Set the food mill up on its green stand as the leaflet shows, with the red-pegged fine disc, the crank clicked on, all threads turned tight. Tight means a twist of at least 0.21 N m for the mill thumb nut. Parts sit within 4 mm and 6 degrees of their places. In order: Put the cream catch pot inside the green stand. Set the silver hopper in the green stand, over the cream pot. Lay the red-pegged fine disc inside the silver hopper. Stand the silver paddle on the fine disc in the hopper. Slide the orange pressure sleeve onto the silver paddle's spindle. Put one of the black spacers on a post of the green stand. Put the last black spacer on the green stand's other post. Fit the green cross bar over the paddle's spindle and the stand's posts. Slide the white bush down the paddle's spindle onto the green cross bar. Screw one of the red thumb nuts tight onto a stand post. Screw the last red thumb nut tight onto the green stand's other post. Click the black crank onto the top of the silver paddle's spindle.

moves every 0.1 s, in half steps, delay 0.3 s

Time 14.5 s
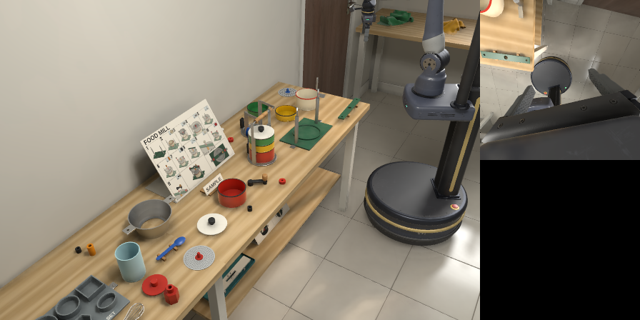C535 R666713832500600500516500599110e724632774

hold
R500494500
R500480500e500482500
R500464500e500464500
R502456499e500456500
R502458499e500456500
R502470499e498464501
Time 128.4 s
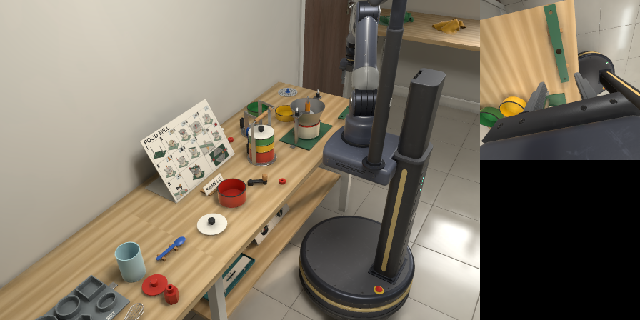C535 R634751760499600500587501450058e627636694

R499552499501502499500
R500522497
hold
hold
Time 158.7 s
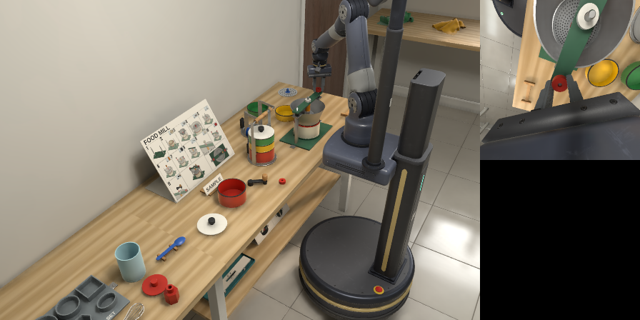C535 R589743736500600500400500505028e609627676

R500504500501622501500
R500504500501620501500
R500504500500622500500
R500504500500620500500
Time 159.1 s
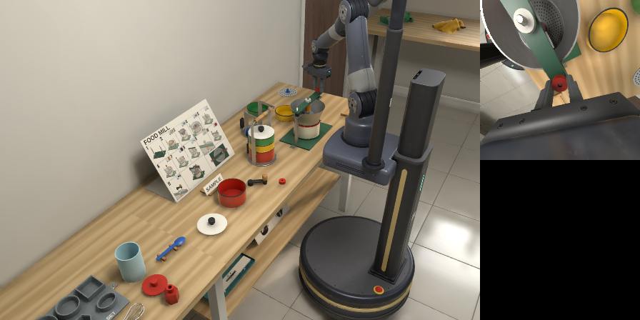C535 R588743736500600500439500580028e609627676

R500504500501624501500
R500504500500622500500
R500504500500622500500
R500504500500620500500
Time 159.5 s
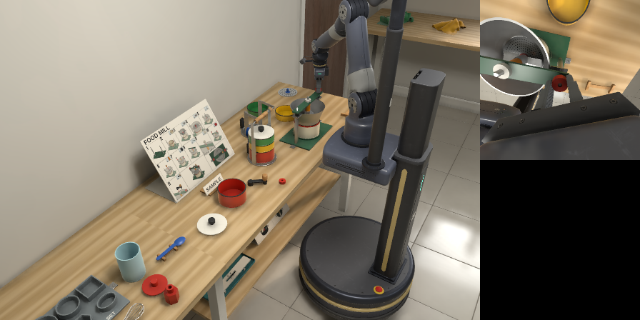C535 R588743736500600500513500599028e609627676

R500504500500620500500
R500504500500622500500
R500504500500622500500
R500504500500622500500
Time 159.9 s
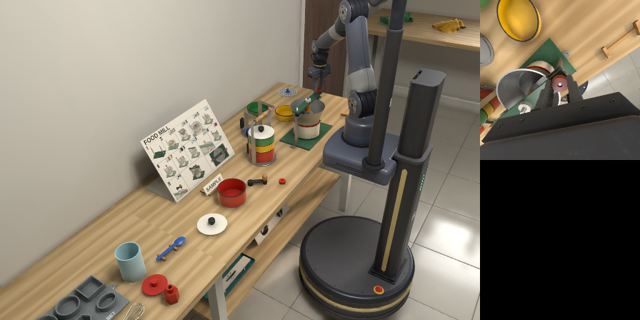C535 R588743736500600500586500551028e609627676

R500504500500620500500
R500504500500622500500
R500504500500622500500
R500504500500622500500
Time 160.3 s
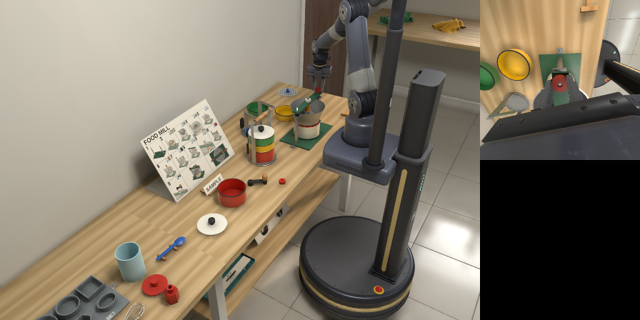C535 R589743736500600500589500454028e609627676

R500504500500622500500
R500504500500620500500
R500504500500620500500
R500502500500618500500
